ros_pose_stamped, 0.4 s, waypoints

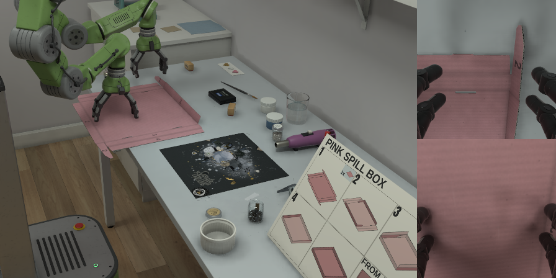R 298 21 771, -9 0 -100, -100 3 9, 126, tips 18 -71 146, 18 71 147, -18 71 146, -18 -72 146. L 512 259 816, 0 -1 -100, 100 -2 0, 98, tips 19 57 147, 18 -57 147, -18 -57 147, -18 56 147. Base. Camera -172 -1749 1651, 38 80 -48, 91 -42 1
right_pose: {position: {x: 0.2975, y: 0.0213, z: 0.7708}, orientation: {x: 0.694, y: -0.718, z: -0.031, w: 0.032}}
right_gripper: {position: 0.1261}
right_thumb: {thumb_x: 0.0181, thumb_y: -0.0712, thumb_z: 0.1465}
right_index: {index_x: 0.0184, index_y: 0.0711, index_z: 0.1466}
right_middle: {middle_x: -0.0184, middle_y: 0.0708, middle_z: 0.1461}
right_ring: {ring_x: -0.0184, ring_y: -0.0718, ring_z: 0.1463}
left_pose: {position: {x: 0.5120, y: 0.2586, z: 0.8164}, orientation: {x: 0.715, y: 0.699, z: -0.002, w: 0.003}}
left_gripper: {position: 0.0978}
left_thumb: {thumb_x: 0.0186, thumb_y: 0.0571, thumb_z: 0.1468}
left_index: {index_x: 0.0184, index_y: -0.0567, index_z: 0.1471}
left_middle: {middle_x: -0.0184, middle_y: -0.0566, middle_z: 0.1471}
left_ring: {ring_x: -0.0184, ring_y: 0.0563, ring_z: 0.1470}
base: {forward: 0.0000, left: 0.0000, turn_left: 0.000}

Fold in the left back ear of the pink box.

right_pose: {position: {x: 0.2963, y: 0.0185, z: 0.7578}, orientation: {x: 0.697, y: -0.712, z: -0.056, w: 0.056}}
right_gripper: {position: 0.1258}
right_thumb: {thumb_x: 0.0168, thumb_y: -0.0716, thumb_z: 0.1468}
right_index: {index_x: 0.0184, index_y: 0.0710, index_z: 0.1467}
right_middle: {middle_x: -0.0184, middle_y: 0.0715, middle_z: 0.1462}
right_ring: {ring_x: -0.0184, ring_y: -0.0707, ring_z: 0.1467}
left_pose: {position: {x: 0.5128, y: 0.2595, z: 0.8115}, orientation: {x: 0.715, y: 0.699, z: -0.001, w: 0.001}}
left_gripper: {position: 0.1261}
left_thumb: {thumb_x: 0.0186, thumb_y: 0.0755, thumb_z: 0.1459}
left_index: {index_x: 0.0184, index_y: -0.0737, index_z: 0.1470}
left_middle: {middle_x: -0.0184, middle_y: -0.0736, middle_z: 0.1471}
left_ring: {ring_x: -0.0184, ring_y: 0.0743, ring_z: 0.1470}
base: {forward: 0.0005, left: 0.0005, turn_left: 0.000}
